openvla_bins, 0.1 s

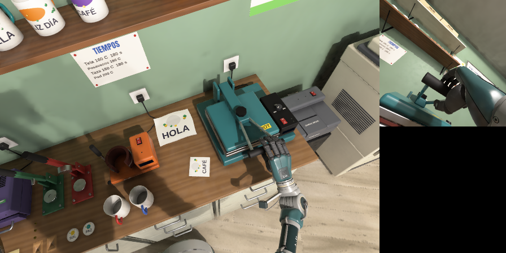R 274 73 792, -28 -67 69, -18 -67 -72, 48, tips 15 16 125, 21 79 126, 4 79 125, -12 79 122, -28 81 109. Camera 951, -12 -51 -85

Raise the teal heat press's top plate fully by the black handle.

128 128 128 128 128 128 111 128 132 128 128 123 128 128 124 128 128 124 128 128 123 128
